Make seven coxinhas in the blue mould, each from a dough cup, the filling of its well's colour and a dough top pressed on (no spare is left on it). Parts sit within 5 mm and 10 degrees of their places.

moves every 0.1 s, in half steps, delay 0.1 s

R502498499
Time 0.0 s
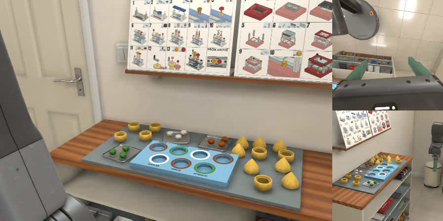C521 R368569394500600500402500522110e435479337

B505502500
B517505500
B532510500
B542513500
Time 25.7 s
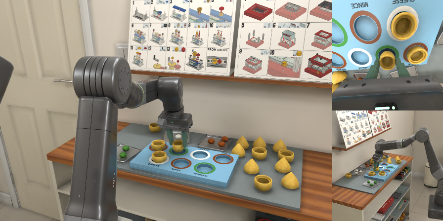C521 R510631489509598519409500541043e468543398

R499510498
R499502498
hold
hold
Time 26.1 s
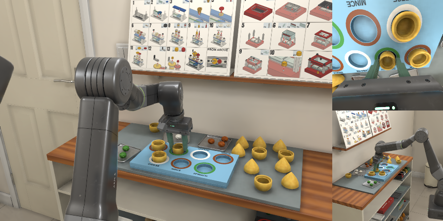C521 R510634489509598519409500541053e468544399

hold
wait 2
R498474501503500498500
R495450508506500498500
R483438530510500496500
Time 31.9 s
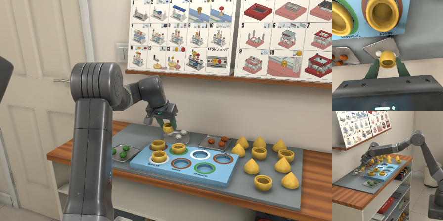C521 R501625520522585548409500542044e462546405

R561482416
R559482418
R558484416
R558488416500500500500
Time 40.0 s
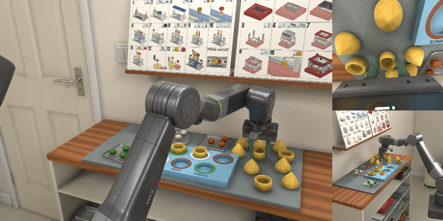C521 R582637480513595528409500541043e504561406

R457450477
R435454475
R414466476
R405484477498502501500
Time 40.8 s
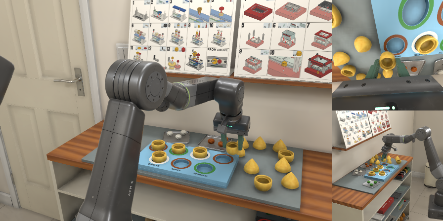C521 R554627472513595528409500542043e484544392

R476508496
hold
R498498497
hold
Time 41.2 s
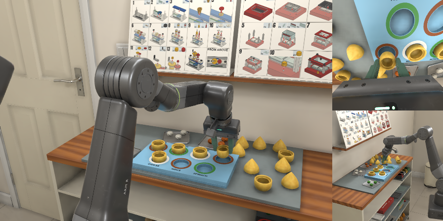C521 R548629472513595528409500542043e481542391

R499500498
R501510497
R500522496
R500524496502498499500
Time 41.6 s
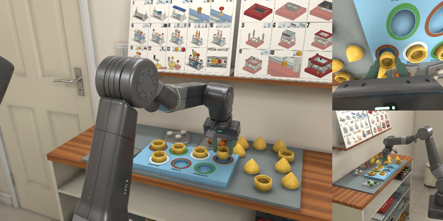C521 R548631471512595527409500542043e481542391

R500518496502498499515
R500510496
hold
hold
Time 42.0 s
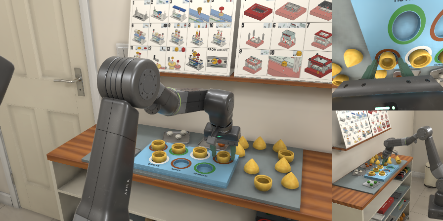C521 R548634471513595528409500541058e482543392

R497498499
hold
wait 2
R502476499
R508454497502500499500
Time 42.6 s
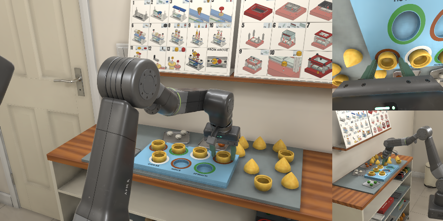C521 R548634471513595528409500541058e482543392

R527440497
R551440498503500498500
R575462499
R593486498503500498500
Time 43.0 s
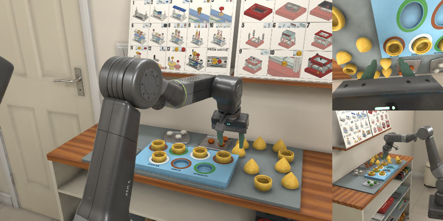C521 R556622471514594530409500541058e483542390

R600504498
R599508496503500498500
R598510497
R598510497503500498500
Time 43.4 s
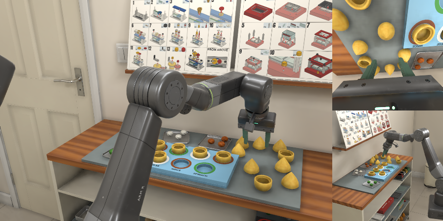C521 R578623470514594532409500541058e496550395

R594512499
R585514500503502498500
R566518503
R543518504503500498500
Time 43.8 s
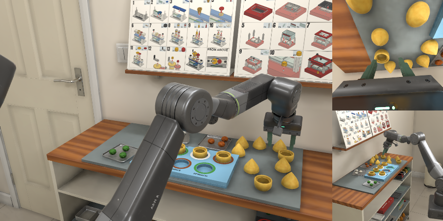C521 R598626470515593533409500542058e510561400

R518510503
R504500500
hold
hold
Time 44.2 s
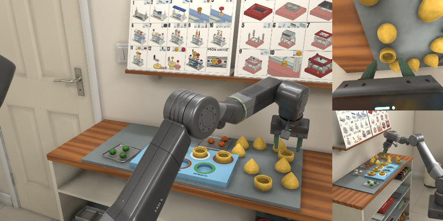C521 R602628471515593534409500541058e514565402

R499514503
R501530509500500500497
R503538512
R502532511
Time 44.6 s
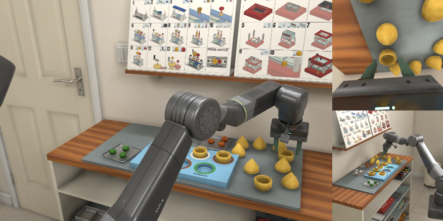C521 R603633473515593534409500541058e515567403

R500518504499500498500
R498504501499500498497
hold
R497496499500500500497
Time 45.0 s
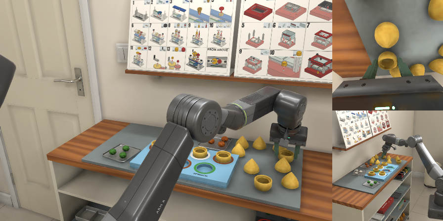C521 R604637474516593534409500541052e516569405

hold
hold
R499498498500500500497
hold
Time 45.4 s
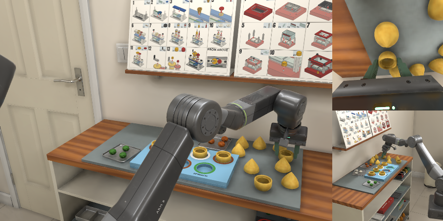C521 R603637474516593533409500541049e516569405

hold
R498498497500500500497
hold
hold
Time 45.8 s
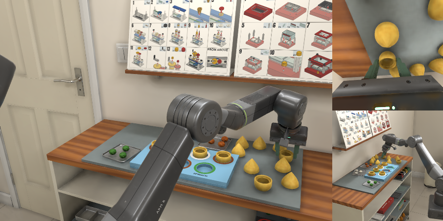C521 R604636474516593533409500541046e516569405

R497500499500500500497
R498500497
hold
R499500498500500500497
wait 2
R493478497
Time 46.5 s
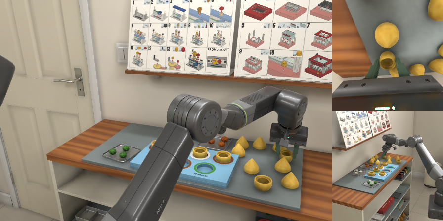C521 R603637474515593534409500541043e516569405

R485456495
R460440490
R434442485
R413456482
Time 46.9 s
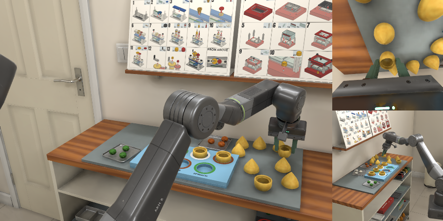C521 R600629472515593533409500541042e513564402

R403474478
R400484476
R400486476
R398488477
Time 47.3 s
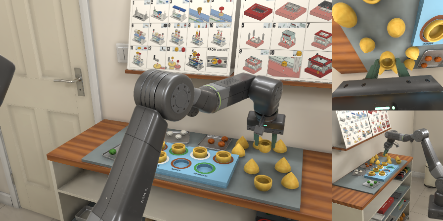C521 R580623468516593534409500541042e497550394

R397488476500500500500
R398488474
R400488476
R398488477
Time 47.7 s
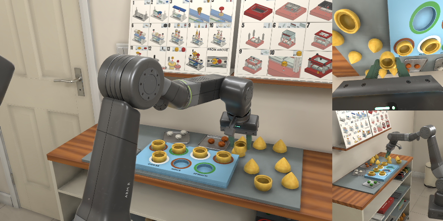C521 R558621463516593534409501542042e482540384

R400494476
R408512478
R423532483
R450542489
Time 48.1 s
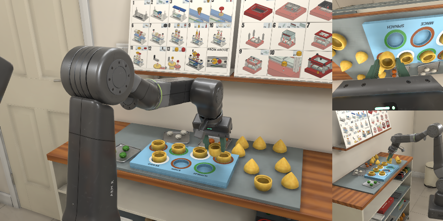C521 R539620459516593534409501542042e470534374

R478542495
R493526497
hold
R499498498
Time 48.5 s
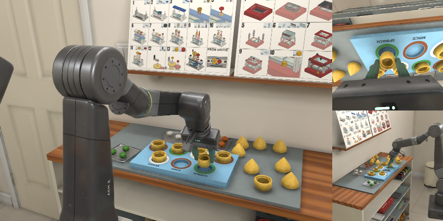C521 R530629457516593534409500542042e468534373

hold
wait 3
R500500500
hold
hold
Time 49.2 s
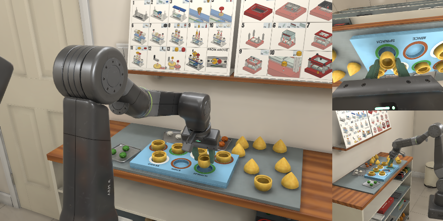C521 R530629457516593534409500541042e468534373

hold
R499510498
R501520497
R501522497503500501500
R499518498503500501516
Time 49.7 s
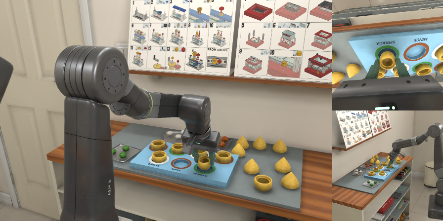C521 R530631457516593534409500541042e469534374

R499510498
hold
hold
hold
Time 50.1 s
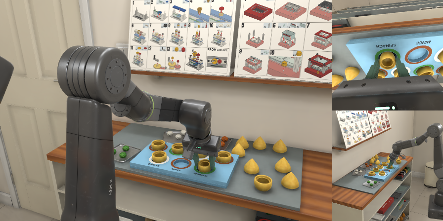C521 R530634457515593535409500541048e469534375

hold
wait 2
R498478489497500502500
R500456478490500504500
R521444465487500506500
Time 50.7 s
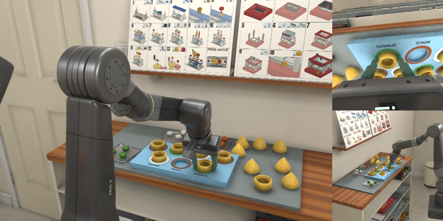C521 R530632457515593534409499541058e469534374

R545444455484500508500
R572466452481500507500
R591492456481500507500
R599508458479500508500
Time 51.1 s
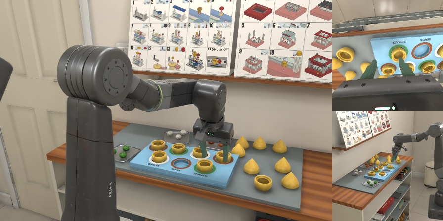C521 R539622448510597523409500541058e472534373

R597510459479500508500
R594514462481500507500
R588516463483500506500
R567520472484500505500
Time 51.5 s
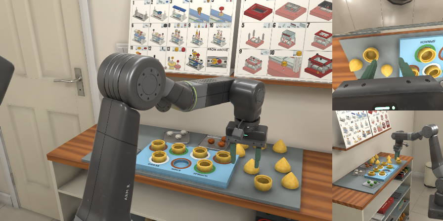C521 R561624439503600508409500541058e487540382

R543520482490502504500
R518512491494502502500
R502502496497500499500
R497498499
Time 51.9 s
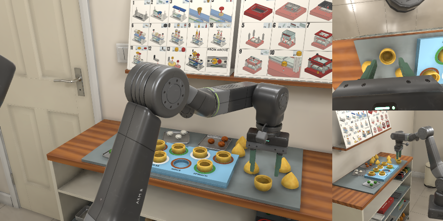C521 R572628435499600500409500542058e496546387

hold
R497502499
R497516499
R496530498502500499497
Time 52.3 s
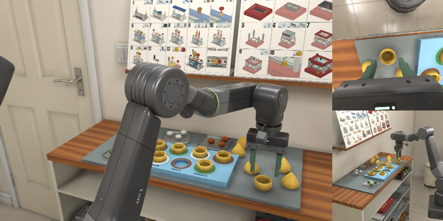C521 R572629435500600499409500542058e496546387

R496538498
R496534498
R497520499500500500497
R497504499
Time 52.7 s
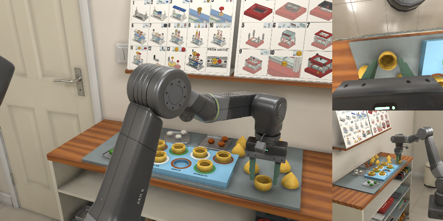C521 R571636434500600500409500542055e497547388

hold
R497498499500500500497
R499498498
hold
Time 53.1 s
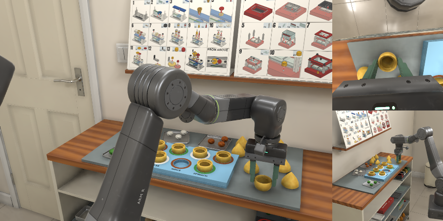C521 R571637435500600500409500542051e497547388

R499498498502500499497
hold
R496498498500500500497
hold
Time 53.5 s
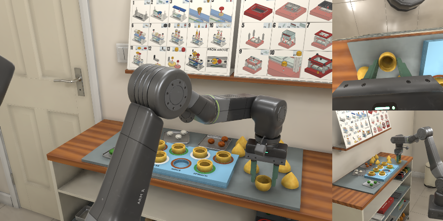C521 R571637435500600501409500542048e497547388

R497498499
R497498499500500500497
R497498499500500500496
hold
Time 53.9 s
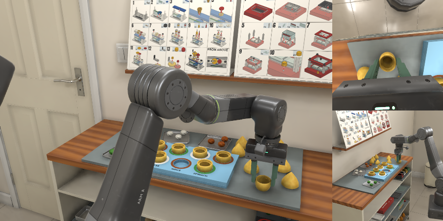C521 R571637434500600500409500542044e497547388

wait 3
R497498499500500500497
R497498499500500500496
R497498499502500499508
R497498499502500499508
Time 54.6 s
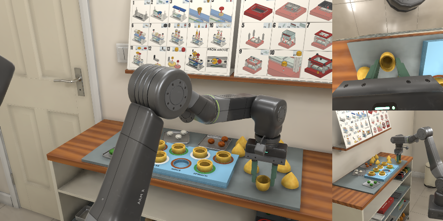C521 R571637434500600500409500542042e498547388

hold
hold
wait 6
R489478502
R477458508
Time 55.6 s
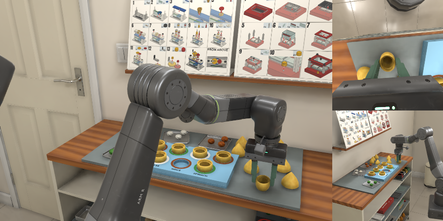C521 R571637435500600500409500542041e497547388

R452452521
R430458535
R414468543
R407476545498500501500
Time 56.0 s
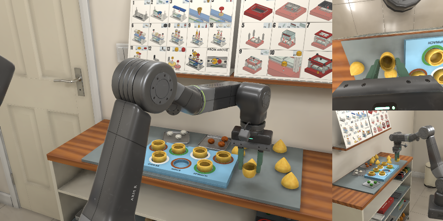C521 R562628439500600501409500542041e490543386

R406480546
R406482546
R406480546
R406482546
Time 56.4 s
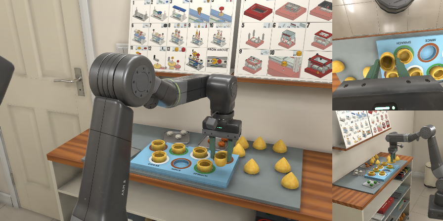C521 R539623451500600500409500542041e480540386

R406482546
R407486545
R414506540
R425526536
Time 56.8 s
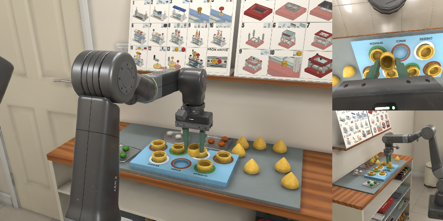C521 R521621460500600500409500542041e471538386

R452540521
R478540509500498500500
R494526502
hold
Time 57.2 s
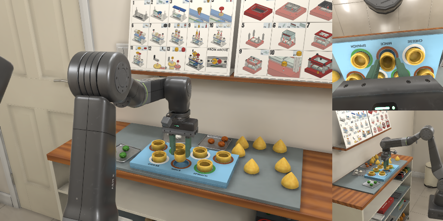C521 R510629466500600499409500541041e468539389

hold
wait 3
R501498497
hold
R501498497
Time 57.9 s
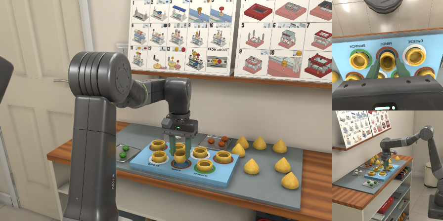C521 R510629466500600499409500541041e468539390

hold
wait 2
R499510498
R500520500500502500500
R500522500
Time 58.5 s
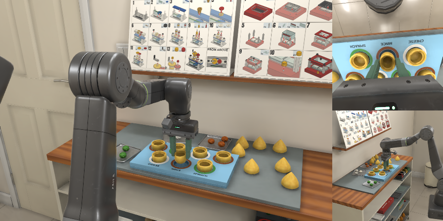C521 R511630466500600499409500541041e468539390

R499518498501500502517
R499510498503500501500
hold
hold
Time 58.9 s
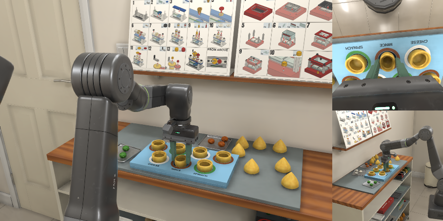C521 R511634466500600500409500542041e469540391

hold
hold
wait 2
R500478500503500498500
R500456507507500496476
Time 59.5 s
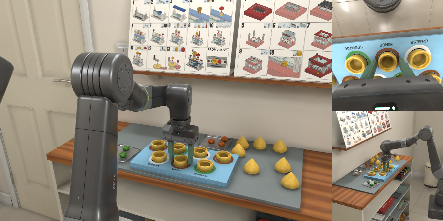C521 R511634466500600500409500542058e469540391

R497440528511500495500
R497442554513500494500
R497468578515500493500
R498496594515500493500
